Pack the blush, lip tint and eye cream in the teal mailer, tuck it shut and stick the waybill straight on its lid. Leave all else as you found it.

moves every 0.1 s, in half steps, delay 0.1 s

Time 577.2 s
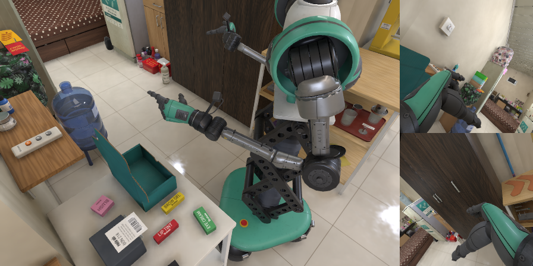C546 R525636564438527574575491566096t515488623i521606624m504606625r487607622l472604602e608654479 L467638434460509591586539533072t515512623i515394624m506456575r490460566l479461560e577649354

B508516443
B508515448
B507513454
B506511460
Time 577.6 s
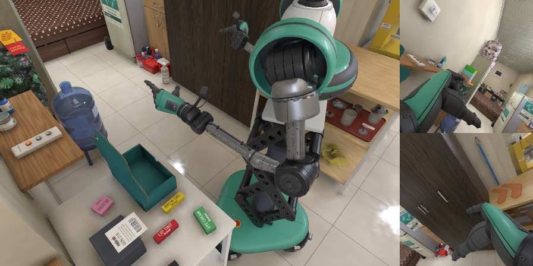C546 R541636566451527583584490553096t515488623i521606624m504606625r487607622l472604602e610654469 L463638447475509596590539519072t515512623i515394624m506456575r490460566l479461560e559649350

B505509467
L502498501 B504507474
B503505481
B501503487
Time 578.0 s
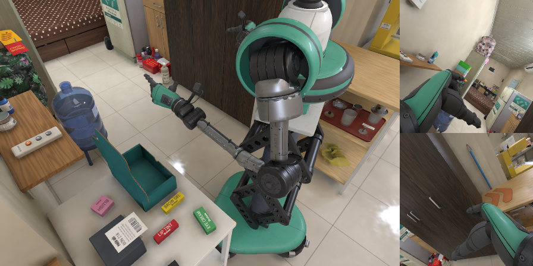C546 R548636567457527586588490547096t515488623i521606624m504606625r487607622l472604602e610654465 L462638453483509598591539513072t515512623i515394624m506456575r490460566l479461560e551649350

B500502494
hold
hold
hold
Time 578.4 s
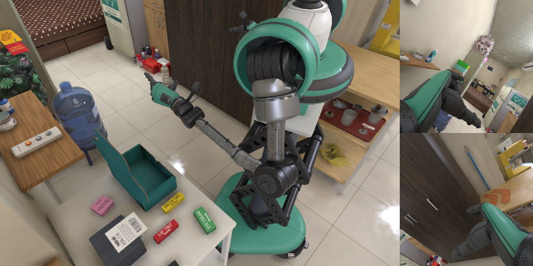C546 R550636567458527587589491545096t515488623i521606624m504606625r487607622l472604602e610654463 L462637455484509598591539511072t515512623i515394624m506456575r490460566l479461560e549649350

hold
hold
L494504495494498500500
L483512486486496501500
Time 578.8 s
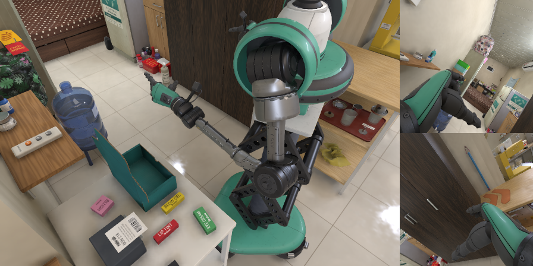C546 R550636567458527587589491545096t515488623i521606624m504606625r487607622l472604602e610654463 L462638454484511598591539511072t515512623i515394624m506456575r490460566l479461560e549649350

L471522475475494502500
L462534465462492502500e503498497
L456544449451492502500e506500500
L458548435444494504500e507498498
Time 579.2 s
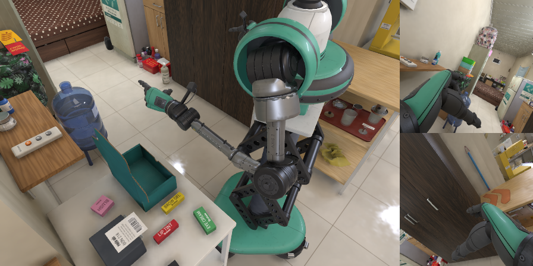C546 R550636567458527587589491545096t515488623i521606624m504606625r487607622l472604602e610654463 L454646447479535591590543505072t515512623i515394624m506456575r490460566l479461560e549648349

L464550422436500504500e507498495
L475548410433506501500e507496495
L487548402431514501500e507496495
L502540396432522500500e505496494
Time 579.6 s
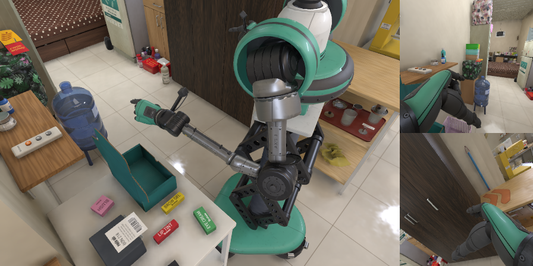C546 R550636567458527587589491545096t515488623i521606624m504606625r487607622l472604602e610654463 L448658427481573566589541480072t515512623i515394624m506456575r490460566l479461560e550647347

L517530394435530499500e505496494
L532522395440536499500e507496492
L539512402448540500500e505496491
L544506411454542498500e504496493
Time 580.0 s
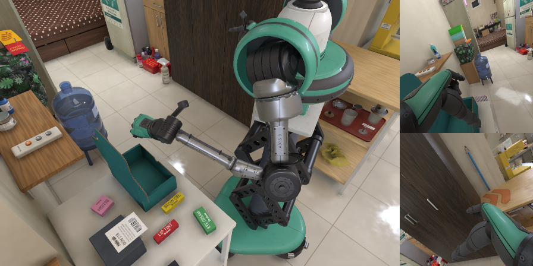C546 R550636567458527587589491545096t515488623i521606624m504606625r487607622l472604602e610654463 L453664407492593536582527449072t515512623i515394624m506456575r490460566l479461560e551647346

L545498420463540497500e501496493
L542494433470536498500e501494493
L534494448477530499500e500496494
L526494464486524498500e498498496
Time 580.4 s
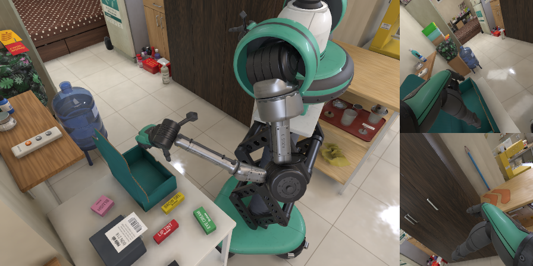C546 R550636567458527587589491545096t515488623i521606624m504606625r487607622l472604602e610654464 L464663389499599511562509422072t515512623i515394624m506456575r490460566l479461560e553645344

L517498480491514498500e497498497
hold
hold
hold
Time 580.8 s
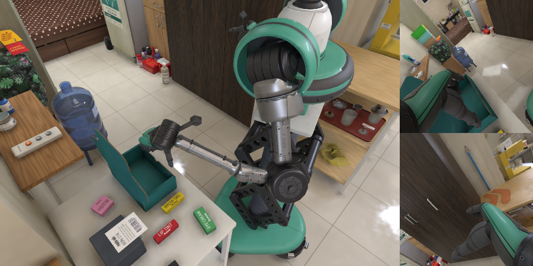C546 R550636567458527587589491545096t515488623i521606624m504606625r487607622l472604602e610654464 L466663386501600507557506418072t515512623i515394624m506456575r490460566l479461560e553645344

L502504489496498507500t500495501i500505501
L507512477494498516500t500489502i500511502
L511520465490496523500t500488501i500512501e569484506
L515528455487494528500t500488500i500513500e583464489
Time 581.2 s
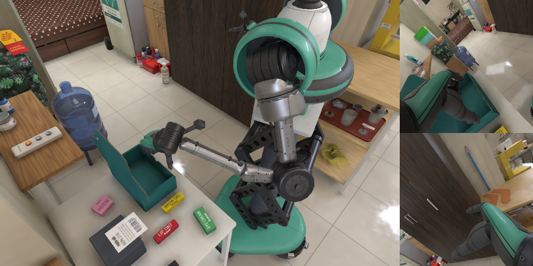C546 R550636567458527587589491545096t515488623i521606624m504606625r487607622l472604602e610654463 L466666381491600503558508419056t515502625i515405626m506456575r490460566l479461560e560644345

L518534445485494530500t500490500i500511500e587444475
L519540435482496527500t500489500i500511500e585446486
L521544426479494524500t500495500i500505500e576458510
L522548419477492520500t500497500i500504500
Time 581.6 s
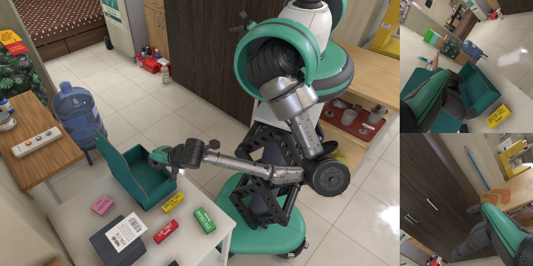C546 R550636567458527587589491545096t515488623i521606624m504606625r487607622l472604602e610654464 L469672369473596492559510420038t515490625i515418625m506456575r490460566l479461560e574635342

L521550418477492517500t500497500
L516550416480492514500
L512548421482490511500t500497500
L507544427485490508500t500496499i500506499m500500499
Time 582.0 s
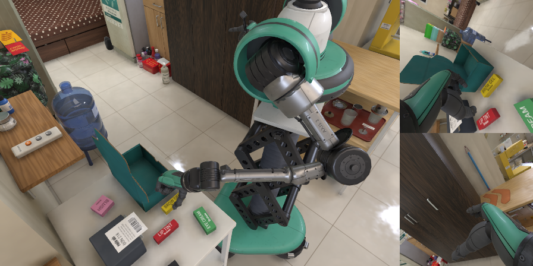C546 R550636567458527587589491545096t515488623i521606624m504606625r487607622l472604602e610654464 L473684349463589474564504423033t515487625i515420626m506456575r490460566l479461560e586629346

L495542441488492505500t500499500i499500500
L487542454492492503500i500499500
L479540469496494499500
L479534479498496496500i500499500
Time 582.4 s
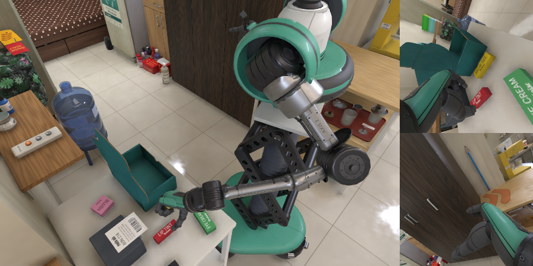C546 R550636567458527587589491545096t515488623i521606624m504606625r487607622l472604602e610654464 L471693339462586466568501426032t515486625i515421625m506456574r490460566l479461560e584631346

L486520488
L495506496500498500500
hold
hold
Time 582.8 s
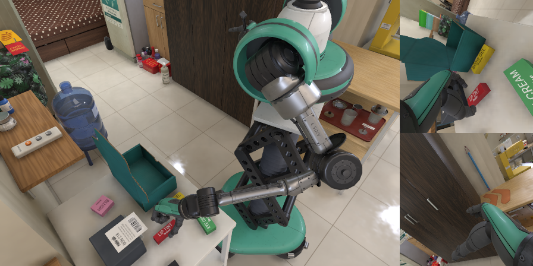C546 R550636567458527587589491545096t515488623i521606624m504606625r487607622l472604602e610654464 L470695337464587466569500427032t515486625i515421625m506456574r490460566l479461560e581632345

hold
hold
L500504500
L500508500
L498510499
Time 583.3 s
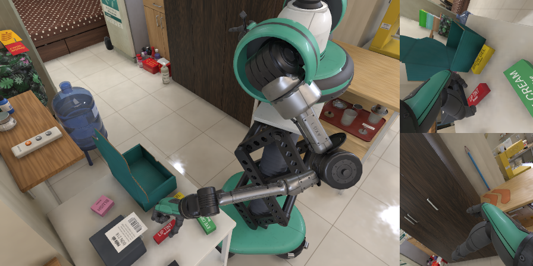C546 R550636567458527587589491545096t515488623i521606624m504606625r487607622l472604602e610654464 L470696337464587466569500427032t515486625i515421625m506456574r490460566l479461560e581633345

L498510499e495506506
L498510499
L500510500
L500512500
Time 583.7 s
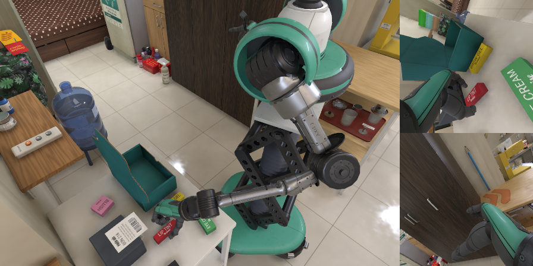C546 R550636567458527587589491545096t515488623i521606624m504606625r487607622l472604602e610654463 L469698337464587466569500427032t515486625i515421625m506456574r490460566l479461560e580633346

L500512500
L500510500
L500510500
L500510500
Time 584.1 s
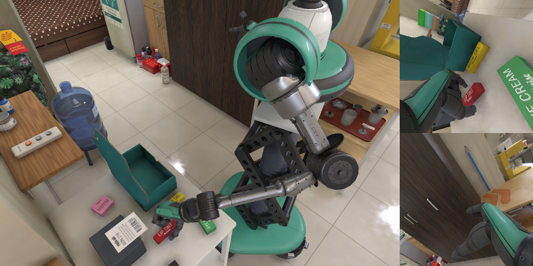C546 R550636567458527587589491545096t515488623i521606624m504606625r487607622l472604602e610654463 L469701337464587466569500427032t515486625i515421625m506456574r490460566l479461560e580634346

L500510500
L500510500
L500510500
L500500500
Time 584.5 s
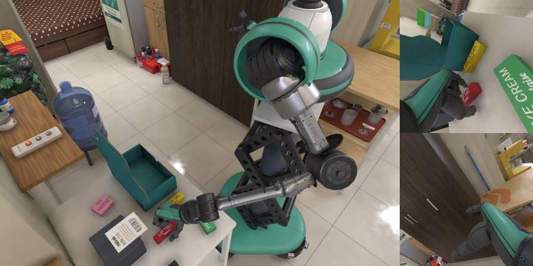C546 R550636567458527587589491545096t515488623i521606624m504606625r487607622l472604602e610654463 L469703337464587466569500427032t515486625i515421625m506456574r490460566l479461560e579634346

hold
hold
hold
hold
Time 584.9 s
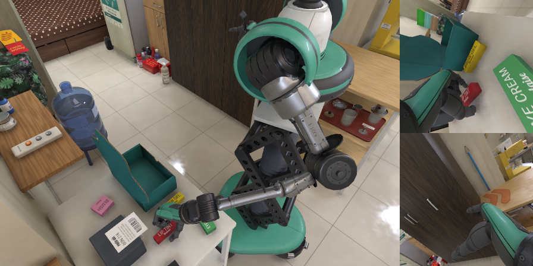C546 R550636567458527587589491545096t515488623i521606624m504606625r487607622l472604602e610654463 L469703337464587466569500427032t515486625i515421625m506456574r490460566l479461560e579634346

hold
hold
L500498500
L500496500
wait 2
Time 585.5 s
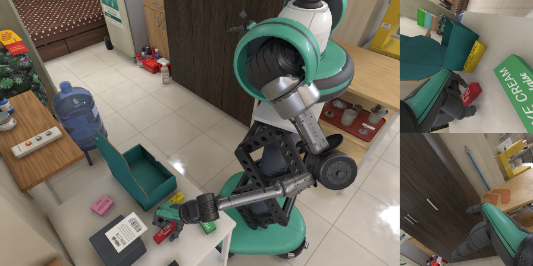C546 R550636567458527587589491545096t515488623i521606624m504606625r487607622l472604602e610654463 L469702337464587466569500427032t515486625i515421625m506456574r490460566l479461560e580634346

hold
Lt500495500i500505500
hold
Lt500495500i500505500
Lt500495500i500505500
Lt500495500i500505500
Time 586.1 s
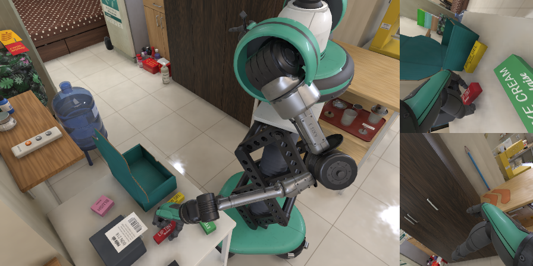C546 R550636567458527587589491545096t515488623i521606624m504606625r487607622l472604602e610654463 L469702337464587466569500427024t515481625i515426625m506456574r490460566l479461560e580634346

Lt500495500i500505500
Lt500495500i500505500
Lt500495500i500505500
Lt500495500i500505500
